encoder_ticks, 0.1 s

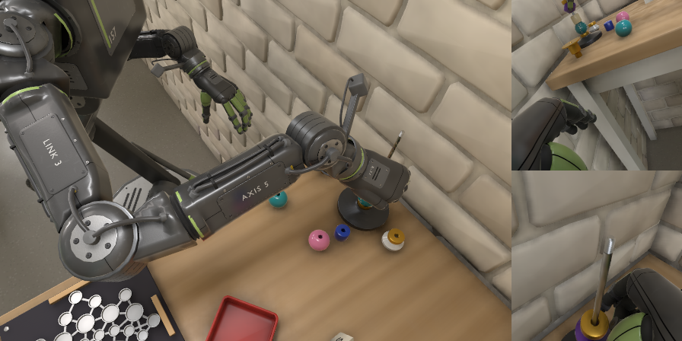R joints 67 52 -62 93 55 -58 73, 620 -239 1017, 18 46 -87, 93 -38 -1, 21, tips 15 21 125, 15 71 125, 7 43 71, -10 40 63, -21 40 56. L joints -25 3 -31 136 -1 -60 1, 289 -7 862, 16 -28 -95, -87 41 -27, 96, tips 15 12 123, 21 -106 124, 4 -106 125, -13 -107 122, -28 -104 102. Torso joints 457. Base. Camera 434 -613 1553, -6 56 -83, 99 11 1
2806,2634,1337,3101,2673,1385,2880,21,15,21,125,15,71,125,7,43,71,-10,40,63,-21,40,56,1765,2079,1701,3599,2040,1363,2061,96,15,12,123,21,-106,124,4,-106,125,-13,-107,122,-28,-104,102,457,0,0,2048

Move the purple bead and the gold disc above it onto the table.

2873,2640,1322,3107,2716,1346,2875,6,16,29,123,16,64,124,7,43,68,-10,40,60,-21,40,54,1766,2078,1700,3604,2039,1357,2061,96,15,12,123,21,-106,124,4,-106,125,-13,-107,122,-28,-104,102,454,0,0,2048
